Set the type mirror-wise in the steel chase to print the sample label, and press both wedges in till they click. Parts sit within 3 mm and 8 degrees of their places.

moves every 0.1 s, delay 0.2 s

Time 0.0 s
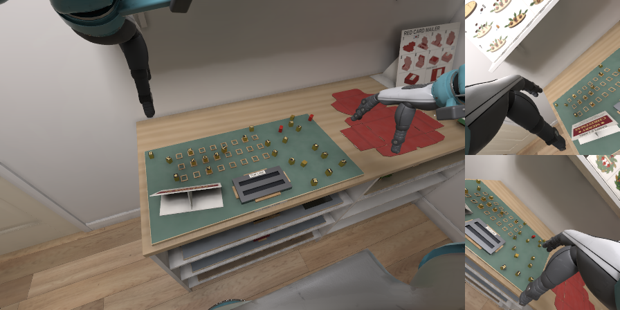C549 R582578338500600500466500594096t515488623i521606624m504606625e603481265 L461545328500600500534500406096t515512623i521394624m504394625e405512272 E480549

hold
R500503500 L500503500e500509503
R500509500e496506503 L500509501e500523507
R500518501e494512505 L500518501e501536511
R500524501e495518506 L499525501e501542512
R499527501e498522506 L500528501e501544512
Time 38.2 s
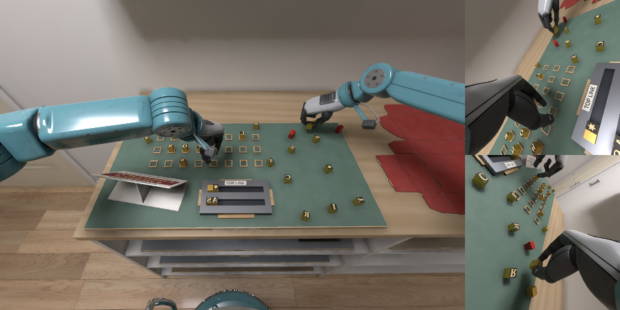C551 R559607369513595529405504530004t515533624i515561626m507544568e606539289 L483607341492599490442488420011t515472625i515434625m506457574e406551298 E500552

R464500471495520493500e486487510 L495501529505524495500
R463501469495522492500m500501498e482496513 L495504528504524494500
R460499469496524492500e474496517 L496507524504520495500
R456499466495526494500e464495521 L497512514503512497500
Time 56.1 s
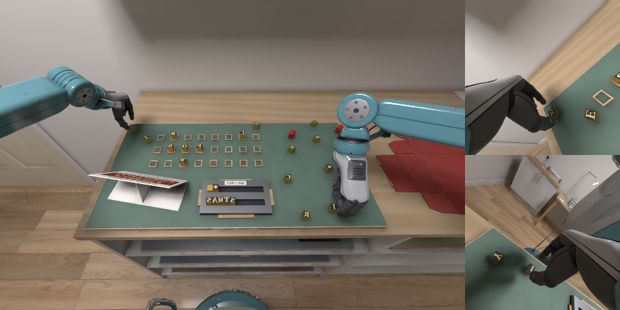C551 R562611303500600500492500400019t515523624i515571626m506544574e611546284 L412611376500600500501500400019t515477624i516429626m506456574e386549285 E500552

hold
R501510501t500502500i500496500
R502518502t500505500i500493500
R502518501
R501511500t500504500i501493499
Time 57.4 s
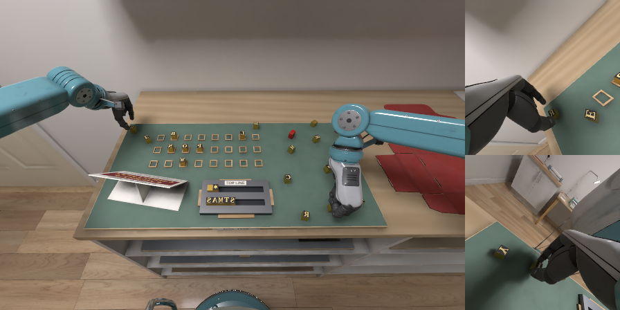C551 R562618303500600500492500400006t515530624i516558625m506544573e610549284 L412612376500600500501500400019t515477624i516429626m506456574e386549285 E500552

R488473504499500500500m500500497e494487508
R475476509498499500500m500500497
R458485514496498501500
R445495515494498501500m500500497
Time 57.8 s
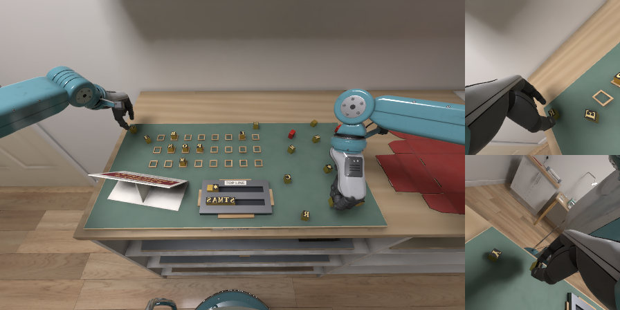C551 R557608305500600499493499400006t515530624i516558626m506544569e607545287 L412611376500600500501500400019t515477624i516429626m506456574e386549285 E500552

R437500513494498500500e444507532
R435500509494497500500e440506528
R434499504495497500500m500500497e439506521
R436501499495498501500e440508515
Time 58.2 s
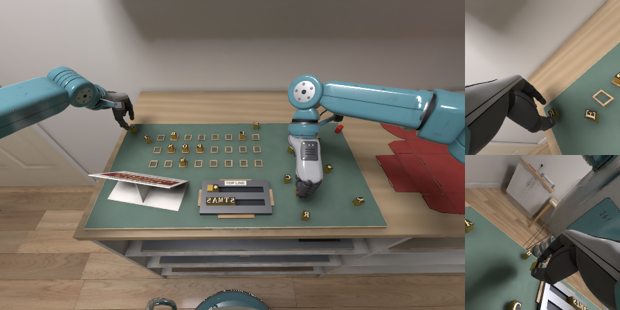C551 R532607310500600490496490401006t515530624i516558626m506544567e585548300 L412612376500600500501500400019t515477624i516429626m506456574e386549285 E500552

R441502496495498501500e444508508
R449503494496498501500e451508504
R467506495497499500500e467507500
R484508497
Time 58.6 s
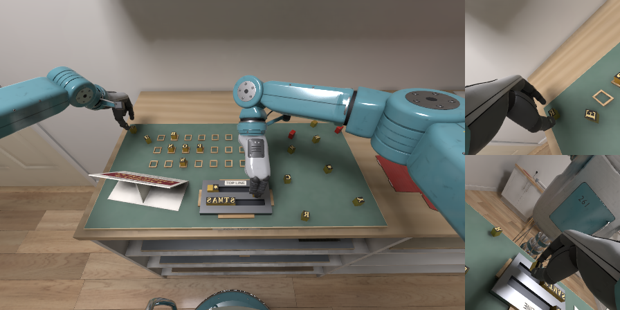C551 R507607309500598482500482402006t515530624i516558626m506544564e561551305 L412612376500600500501500400019t515477624i516429626m506456574e387549285 E500552

R495506499
hold
hold
hold
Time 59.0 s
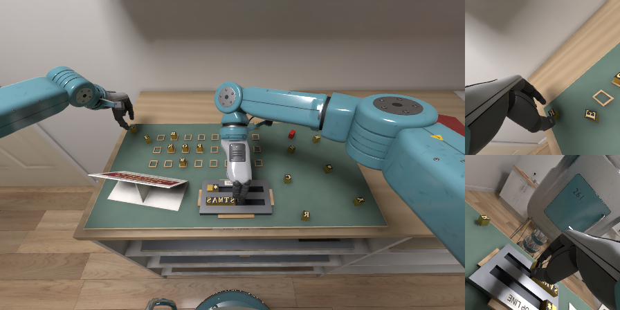C551 R503610308500598481500481402006t515530624i516558626m506544564e556553304 L412611376500600500501500400019t515477624i516429626m506456574e386549285 E500552

R500506500501502501500
R499512500501503501500
R499512500
R499508500
R499505501
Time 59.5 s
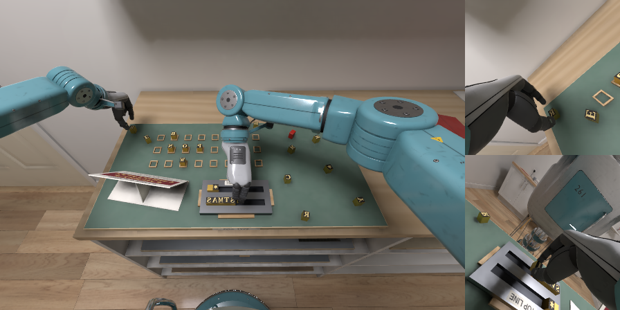C551 R503613308499598482498482402006t515530624i516558626m506544564e556555304 L412611376500600500501500400019t515477624i516429626m506456574e386549285 E500552

R499502502501500500500
R500502500505500500500
R500503498509500500500
R501504496512500500500
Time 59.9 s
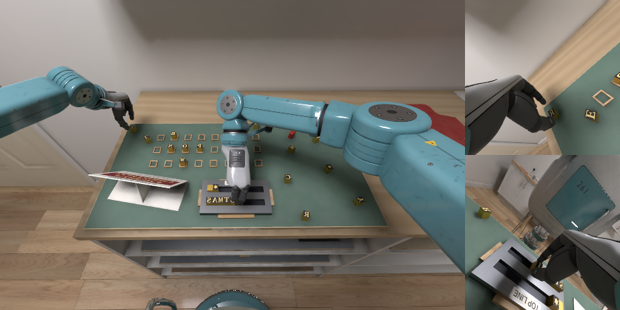C551 R502614308499599483497483401006t515531624i516558626m506544564e556555304 L412611376500600500501500400019t515477624i516429626m506456574e386549285 E500552

R500505495514500500500
R499504497e508493501
R499501499503500500500
R499500500
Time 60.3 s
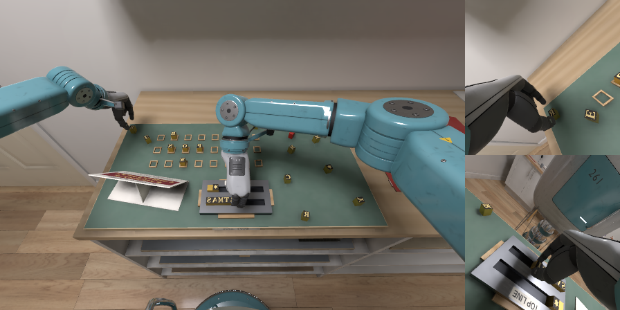C551 R502616307499600500498500400005t515531624i516558626m506544564e561553304 L412611376500600500501500400019t515477624i516429626m506456574e386549285 E500552

hold
hold
hold
hold
R500500500500500499500t500503499i500496499 L499509500t500495500i500506500
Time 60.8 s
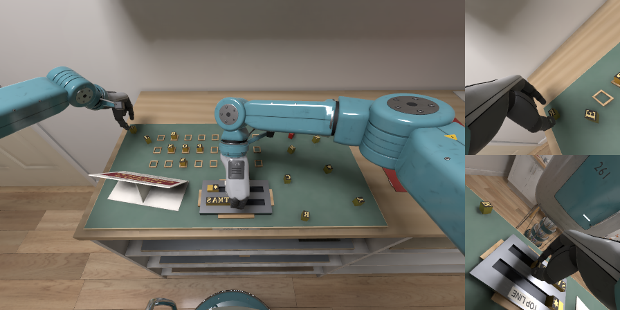C551 R502617307499600501498501400005t515531624i516558626m506544564e561553304 L412612376500600500501500400019t515477624i516429626m506456574e386549285 E500552

Rt501500500i500499500 L499517500
Rt500499500i500501500 L499517500t500495500i500507500
Rt500499500i500502500 L500511500t500496500i500507500
R500498500500500501500t500498500i500503500 Lt500496500i500507500
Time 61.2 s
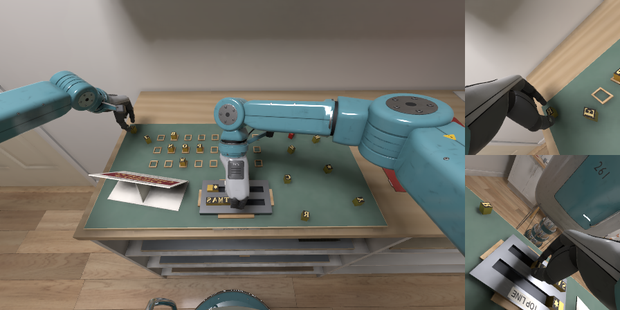C551 R502617307500600501498501400007t516530624i516559626m506544564e561552304 L412616376500600500501500400013t515473624i516434626m506456574e387552285 E500552

R500495500t500497500i500503500 L500502500t500496500i501507500
R500488500t500492500i500510500m500499503 Lt500496500i501507499
R502482500500501500500t500495500i499509500m500497504 Lt500497499i501505498
R511479500500506500500m500500507 Lt501493498i501508497m500500497
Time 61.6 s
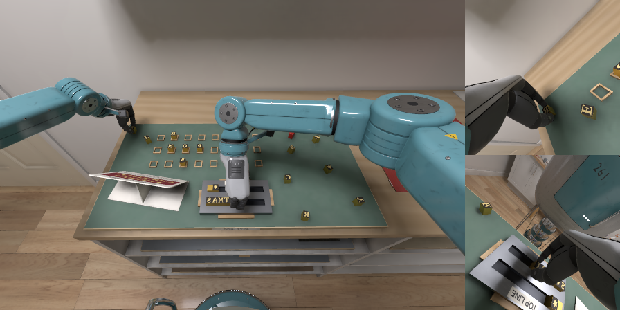C551 R502615307499600501498501400011t515527625i516562626m506544564e562551304 L412618376500600500501500400006t515470625i516441627m506456574e388552285 E500552

R523481500500512500500m500500506 L500498500
R540489500500520500500m500502504e553491492 L500488500t501492498i501508498m500500497
R552496500500527500500t500501500m500500502 L502477499t500492498m500500497
R558500500500530499500m500500502 L511472493m500500497
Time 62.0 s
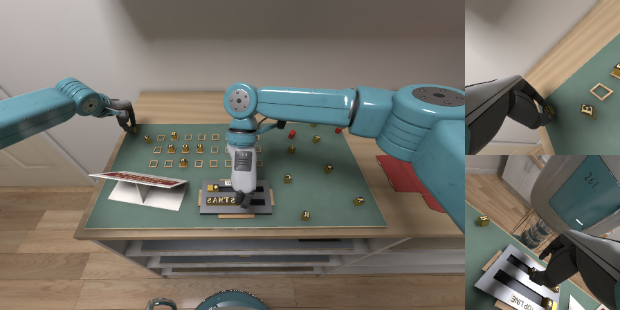C551 R508607307499600502485502401019t515523625i515571626m507543571e576547303 L412618376500600500501500400006t515470624i516442626m506456571e387552285 E500552

R558500500501531499500 L522475485499500500500e492486495
R558500500501531499500 L536484475498500500500m500500497e494490496
R559500500500530499500 L547494467497500500500e498495499
R559500501499530500500 L552500463496501500500
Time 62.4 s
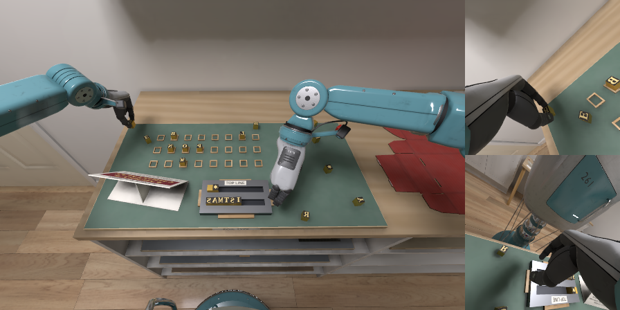C551 R532607307501600503445503417018t515523625i515571626m507543573e604546289 L418607371500600499501499400006t515470624i516442626m506456568e384547283 E500552

R559500501499530500500 L554500463496501500500t501492498m500500497
R559500501499530500500e537491448 L554500463496500500500
R558501501499530501500e530490449 L554500463497500500500
R554503501499528501500 L553501463496500500500
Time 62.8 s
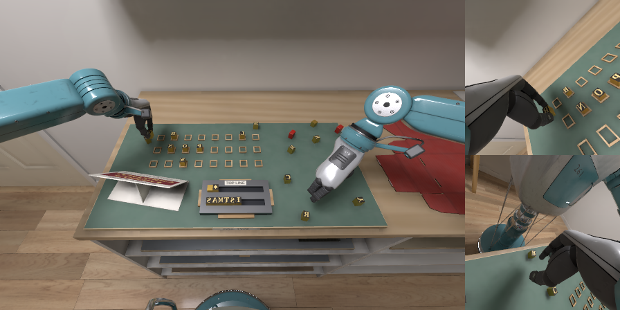C551 R557607307502600502414503449018t515524625i515571626m507543574e623543268 L440606356500600495500495400006t515469624i516442626m506456565e387547285 E500552

R546505500499524501500 L554501463496500500500
R530510500500515501500 L554500463496500500500e529504520
R515513500500507500500 L554500463497500500500e534503521
R505510501 L553500463497500500500e538505520
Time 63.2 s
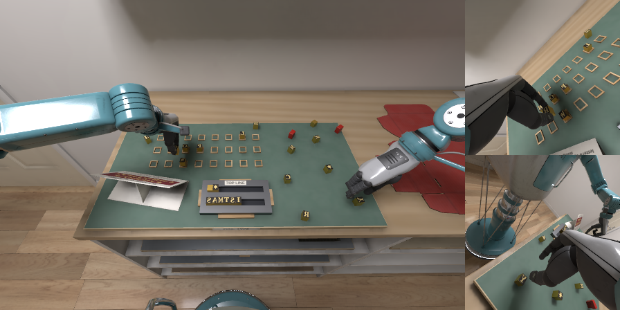C551 R578608307500600500401500485018t515524625i515571626m507543574e630541252 L463607340500600490500490400006t515469624i516442626m506456564e397550293 E500552

R501503501 L553500463496500500500e543508519
R500500500500500500500 L554500463496500500500e547508517
L553500463496500499500e550508514
L549501466497500499500
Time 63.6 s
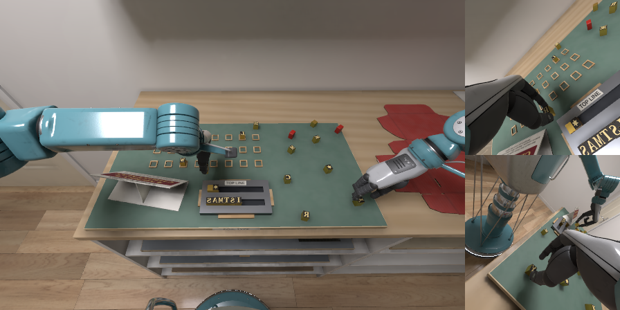C551 R581612307500600500401500488018t515524625i515571626m507543574e630542252 L485607324500599486500486401006t515469624i516442626m506456564e415553301 E500552

L542503471497501500500
L527506481
L513509490
L504507497
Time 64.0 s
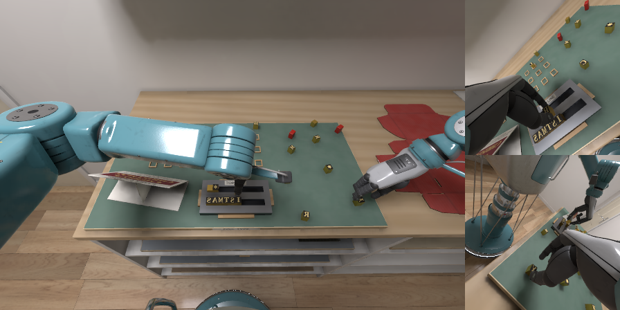C551 R581611307500600500401500488018t515524625i515571626m507543574e630542252 L505607310500598481500481402006t515469624i516442626m506456564e433556303 E500552

hold
hold
hold
Lt502492498
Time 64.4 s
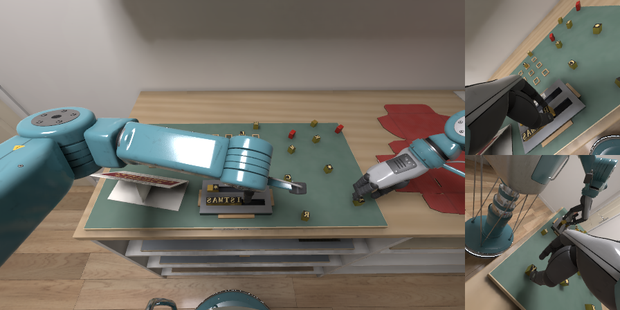C551 R581611307500600500401500488018t515524625i515571626m507543574e630542252 L507610309500598481500481402006t515469624i516442626m506456564e434557303 E500552

hold
hold
L499500500
hold
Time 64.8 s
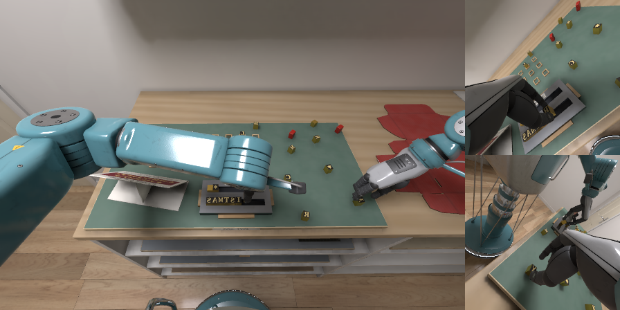C551 R581611307500600500401500488018t515524625i515571626m507543574e630542252 L507610309500598481500481402006t516469624i516442626m506456564e434557303 E500552

hold
hold
L500506500501499500500
L499512501
L499513501
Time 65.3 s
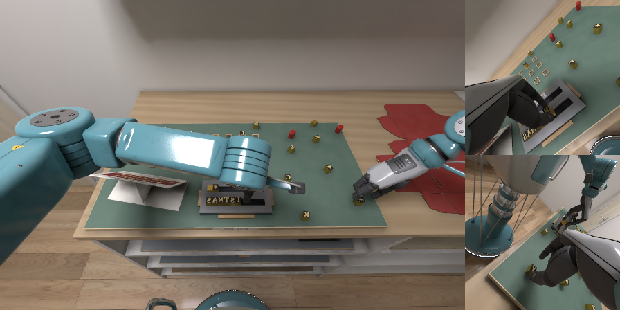C551 R581611307500600500401500488018t515524625i515571626m507543574e630542252 L506610309500598481500481402006t516469624i516442626m506456564e434558303 E500552

L498509501
L499505501
L499502501501500500500
L500501500505500500500
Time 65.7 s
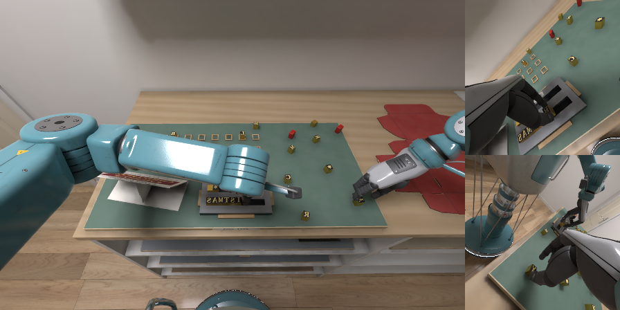C551 R581611307500600500401500488018t515524625i515571626m507543574e630542252 L506614309500598482501482402006t516469624i516442626m506456564e433560302 E500552

L500502498509500500500
L500504496512500500500e506500500
L500504495513500500500
L499503497509500500500
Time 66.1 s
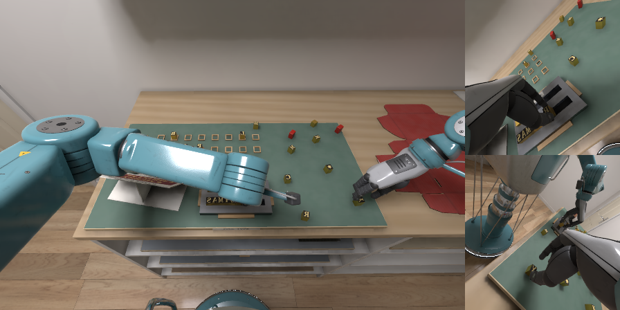C551 R581611307500600500401500488018t515524625i515571626m507543574e630542252 L506615309500600491500491400006t516470624i516442626m506456564e434560302 E500552

L498502498504500500500
hold
hold
hold
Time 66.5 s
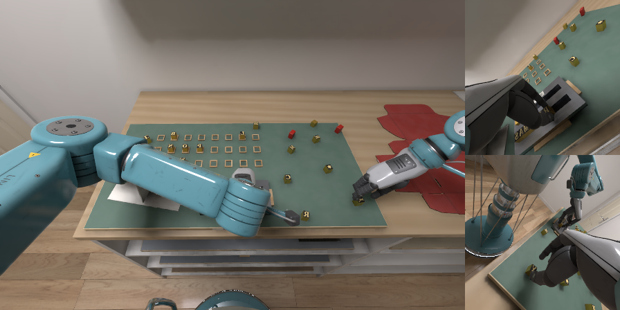C551 R581611307500600500401500488018t515524625i515571626m507543574e630542252 L505617308500600502500502400006t516470624i516442626m506456564e435561302 E500552

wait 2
R500510501501500500500t500503500i500495500 Lt500494498i500505498
R500518503t500505500i500493500 L500500500500500501500t500498500i500502500
R500518502i500493500 Lt500501500i500499500
R500511501t500505500i501492500 L500500501500500500500t500501500i500499500
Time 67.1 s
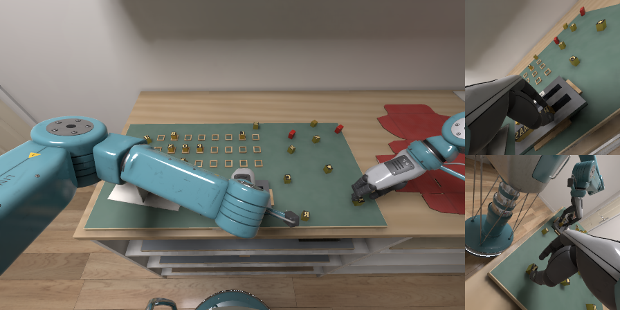C551 R581615308500600500401500488014t515526625i515567626m507543574e630543253 L505617308500600502500502400006t516470624i516442626m506456564e435561302 E500552

R500505500t500505500i501492500 L500499500500500499500t500502500i500498500
Ri501492500 L500496500t500502500i500497500
Rt499500500i500497499 L500488500t500505500i499493500m500500502
Rt500504499i501494498 L498480501t500508500i500489499
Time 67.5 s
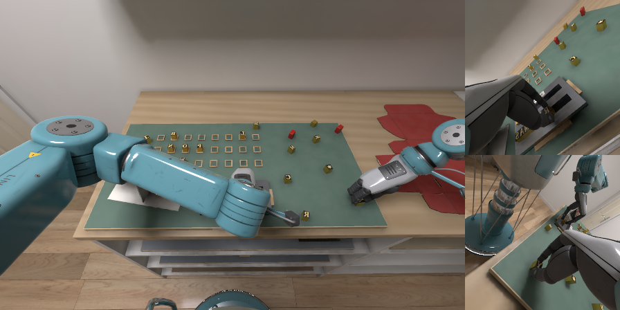C551 R581618308500600500401500488006t516530625i516559627m507543574e629544254 L505616308500600502500502400010t516472625i516440626m506456564e435561302 E500552

R501501500t500508498i501492497m500500497 L490475504500503500500t500505500m500501507
R500499500 L479472509499507500500t500501500i500495500
R500488500t501509498i501492498m500500497 L464474515499512500500i499499500m500501506e449474498
R497477500500501500500m500500497 L453477519499515500500m500500502e433470490
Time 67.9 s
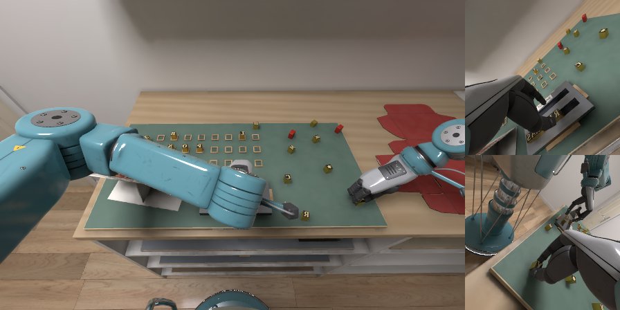C551 R581618308500600500401500488005t515530625i516558626m507543572e629544254 L501606310500600501496501400020t516478625i516430625m506457570e429555303 E500552

R487472501500507499500t501508498m500500497 L447478521500517500500t499499500m500500502
R474475503500514497500m500500497 L447478521500517500500m500499502
R460485504499521493500 L451479520499516500500
R451495505499526490500m500500497 L455481519499514501500
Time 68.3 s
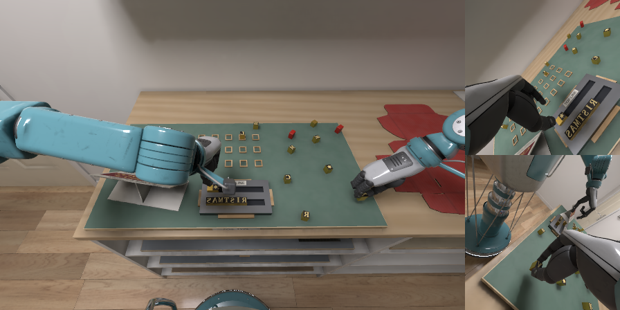C551 R576608309503600500400503498005t515531625i516558626m507543568e630541252 L480596319501600501472501404019t515477625i515430626m506457573e399544295 E500552

R447499506498528488500e486499535 L459483518500513501500
R447500507496528487500e478497548 L465485515500511500500
R447500508495528487500m500501498 L468487513500510500500
R444500508495531490500 L477491509500508500500
